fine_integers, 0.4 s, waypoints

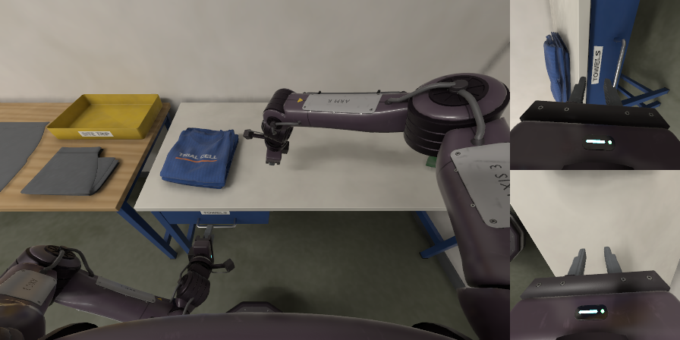R 633 -65 952, 36 -1 -93, 93 -12 36, 34. L 406 160 799, 90 0 -44, -44 0 -90, 34. Base. Head 0 50. Camera 133 1 1478, 64 0 -77, 0 -100 0
63314,-6519,95203,21442,18974,3830,3414,40617,16007,79902,-15415,15389,-9579,3366,0,0,0,-5,8708

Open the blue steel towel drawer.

63334,-6516,95220,21440,18974,3827,3414,40775,16547,73841,-14538,14520,-10328,3366,-3,0,-2,-12,8708
